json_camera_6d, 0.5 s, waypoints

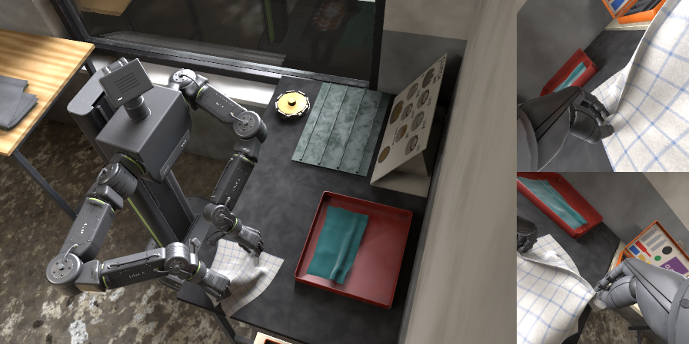R -104 348 1396, 14 56 81, 92 24 -32, 0, tips 11 39 102, 19 44 106, 1 45 105, -10 39 103, -24 40 92. L -20 264 1551, 14 57 81, -91 -24 33, 12, tips 13 -28 104, 17 -56 105, 4 -48 105, -11 -45 102, -24 -47 92. Base. Camera 1422, -14 -56 -81
{"right": {"position": [-0.104, 0.348, 1.396], "rotation": [0.376, -0.790, 0.484, 0.917, 0.240, -0.320], "gripper": 0.000, "thumb": [0.011, 0.039, 0.102], "index": [0.019, 0.044, 0.106], "middle": [0.001, 0.045, 0.105], "ring": [-0.010, 0.039, 0.103], "little": [-0.024, 0.040, 0.092]}, "left": {"position": [-0.020, 0.264, 1.551], "rotation": [-0.382, 0.787, -0.485, -0.913, -0.240, 0.329], "gripper": 0.012, "thumb": [0.013, -0.028, 0.104], "index": [0.017, -0.056, 0.105], "middle": [0.004, -0.048, 0.105], "ring": [-0.011, -0.045, 0.102], "little": [-0.024, -0.047, 0.092]}, "base": [0.000, 0.000, 0.000]}

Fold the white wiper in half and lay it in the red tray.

{"right": {"position": [-0.105, 0.348, 1.396], "rotation": [0.376, -0.790, 0.484, 0.916, 0.240, -0.320], "gripper": 0.000, "thumb": [0.019, 0.071, 0.079], "index": [0.015, 0.020, 0.092], "middle": [0.004, 0.033, 0.099], "ring": [-0.010, 0.039, 0.103], "little": [-0.023, 0.040, 0.092]}, "left": {"position": [-0.020, 0.264, 1.551], "rotation": [-0.382, 0.787, -0.485, -0.913, -0.240, 0.329], "gripper": 0.007, "thumb": [0.012, -0.027, 0.104], "index": [0.017, -0.055, 0.105], "middle": [0.004, -0.039, 0.105], "ring": [-0.011, -0.040, 0.102], "little": [-0.023, -0.041, 0.092]}, "base": [0.000, 0.000, 0.000]}
